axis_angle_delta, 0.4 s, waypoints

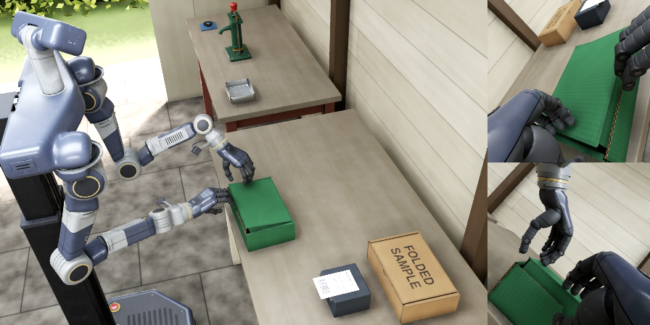R 436 8 103, 67 22 -71, 65 30 70, 33, tips 15 23 124, 21 71 125, 4 72 125, -13 71 122, -27 74 109. L 512 111 109, 6 -5 -100, -76 65 -8, 43, tips 15 -17 124, 22 -73 126, 4 -77 125, -12 -77 122, -27 -80 109. Base. Camera 340 -1298 1314, 11 77 -62, 98 -20 -8

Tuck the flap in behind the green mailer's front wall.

right position: 0.8 -9.1 4.4; rotation: -0.99 -0.10 -0.05 9.4; gripper: 2.5; thumb: -0.1 0.4 0.1; index: 0.0 -0.5 0.0; middle: 0.0 -0.5 0.0; ring: 0.0 -0.4 0.0; little: 0.0 -0.5 0.0
left position: -0.2 0.0 -2.1; rotation: 0.65 0.55 -0.53 0.3; gripper: 4.2; thumb: 0.0 0.0 0.0; index: -0.1 0.1 0.0; middle: 0.0 0.0 0.0; ring: 0.0 0.0 0.0; little: 0.0 0.0 0.0
base: 0.0 0.0 0.0
